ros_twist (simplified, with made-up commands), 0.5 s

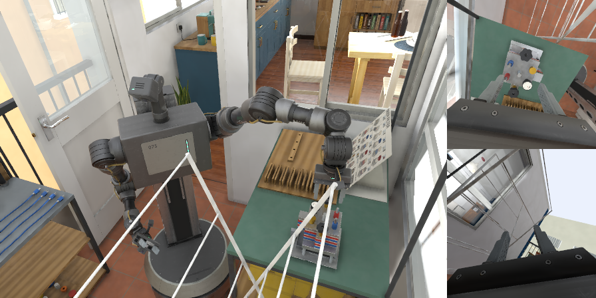R 344 -174 785, 81 19 55, -31 -67 68, 50. L 599 456 1070, 0 0 -100, -60 -80 0, 70. Base. Camera 1220 -90 1862, -77 23 -59, 33 94 -6

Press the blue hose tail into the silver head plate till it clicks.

finished: true
